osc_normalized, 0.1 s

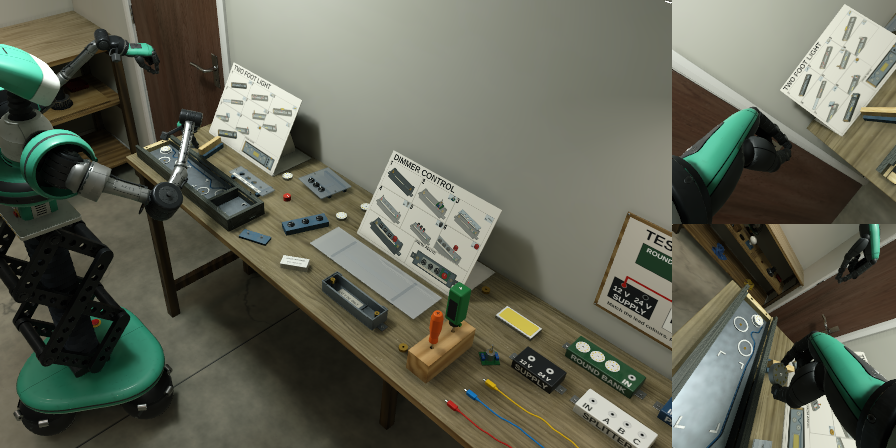R 543 -35 1018, 32 10 -94, 12 98 15, 20, tips 14 23 124, 15 69 125, 7 45 63, -10 43 56, -22 42 51. L 596 281 1163, 35 3 -94, -88 35 -32, 0, tips 13 -43 123, 18 -53 126, 6 -44 68, -10 -41 60, -22 -41 55. Base. Camera -426 -1843 2232, 53 57 -62, 74 -67 2

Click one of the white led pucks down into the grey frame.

[-0.020, 0.092, -0.052, -0.040, -0.014, 0.095, 0.90, 0.000, 0.000, 0.000, 0.000, 0.000, 0.000, 0.000, 0.000, 0.000, 0.000, 0.000, 0.000, 0.000, 0.000, 0.000, 0.000, 0.000, 0.000, 0.000, 0.000, 0.000, 1.00, 0.000, 0.000, 0.000, 0.000, 0.000, 0.000, 0.000, 0.000, 0.000, 0.000, 0.000, 0.000, 0.000, 0.000, 0.000, 0.000, 0.000, 0.000]
